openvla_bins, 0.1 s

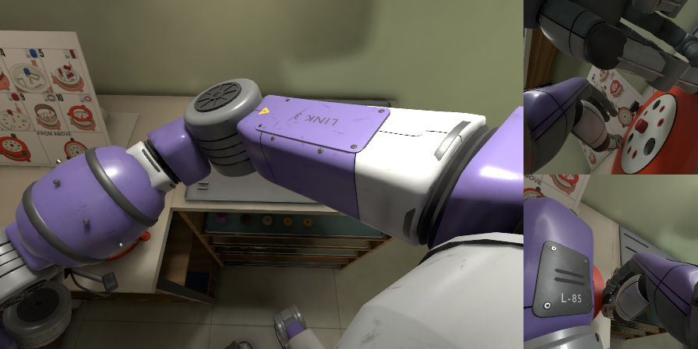R -258 105 482, -1 49 87, 31 -83 47, 14, tips 14 33 123, 24 60 125, 6 63 125, -11 43 55. L -382 58 496, -47 -16 87, -1 98 17, 31, tips 15 -24 125, 24 -70 126, 6 -69 126, -10 -40 66. Base. Head -29 60. Camera 534, 0 -51 -86

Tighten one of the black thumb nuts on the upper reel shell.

128 128 128 129 129 129 0 129 127 129 128 128 128 128 128 128 128 128 128 128 128 128 128 128 128 128 128 128 128 128 128 128 128 128 128 128 128 128 128 128 128 128 128
